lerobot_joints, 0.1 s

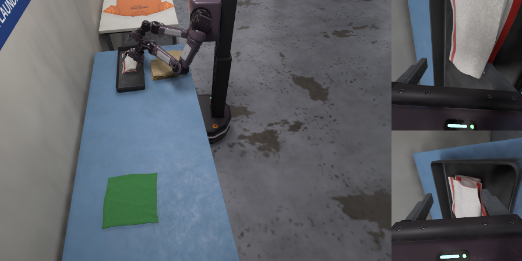R joints 4 -5 3 101 -5 -62 -96, 608 -200 77, 68 8 -73, -73 -8 -68, 92. L joints 25 9 -53 87 32 -71 117, 598 30 63, 65 8 -75, -75 -8 -66, 110. Torso joints 755. Base. Camera 177 1471 1105, -3 -60 -80, -100 5 0
{"right_j1.pos": 4.0, "right_j2.pos": -5.3, "right_j3.pos": 3.0, "right_j4.pos": 101.0, "right_j5.pos": -4.6, "right_j6.pos": -62.1, "right_j7.pos": -96.3, "right_grip.pos": 84, "left_j1.pos": 24.7, "left_j2.pos": 9.0, "left_j3.pos": -52.6, "left_j4.pos": 87.1, "left_j5.pos": 32.4, "left_j6.pos": -70.6, "left_j7.pos": 117.1, "left_grip.pos": 100, "t1.pos": 755.5, "forward.pos": 0.0, "left.pos": 0.0, "turn_left.pos": 0.0}

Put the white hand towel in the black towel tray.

{"right_j1.pos": 3.9, "right_j2.pos": -5.4, "right_j3.pos": 3.1, "right_j4.pos": 101.6, "right_j5.pos": -4.8, "right_j6.pos": -63.7, "right_j7.pos": -96.1, "right_grip.pos": 84, "left_j1.pos": 25.7, "left_j2.pos": 10.1, "left_j3.pos": -54.9, "left_j4.pos": 86.9, "left_j5.pos": 33.9, "left_j6.pos": -68.8, "left_j7.pos": 118.2, "left_grip.pos": 100, "t1.pos": 755.2, "forward.pos": 0.0, "left.pos": 0.0, "turn_left.pos": 0.0}
